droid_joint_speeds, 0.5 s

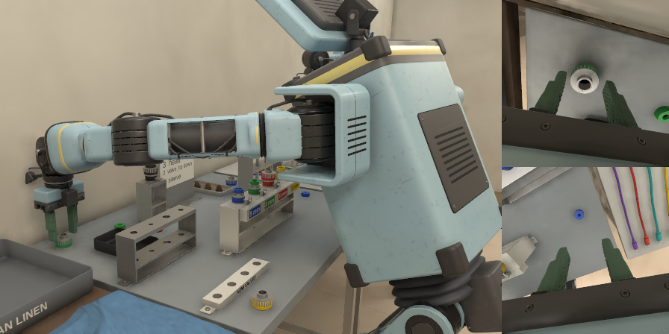R joints 135 64 -90 118 -75 100 -125, 423 -310 244, 0 0 -100, 0 -100 0, 44. L joints 112 41 -101 44 97 -78 15, 635 459 36, 0 0 -100, 20 -98 0, 50. Torso joints 405. Base. Camera -419 1001 501, 62 -74 -26, -76 -65 2

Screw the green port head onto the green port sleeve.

[0.00, 0.00, 0.00, 0.00, 0.00, 0.00, 0.00, 0.60, -0.06, -0.03, 0.01, -0.06, 0.00, 0.04, -0.03, 0.55, 0.000, 0.000, 0.000, 0.000]
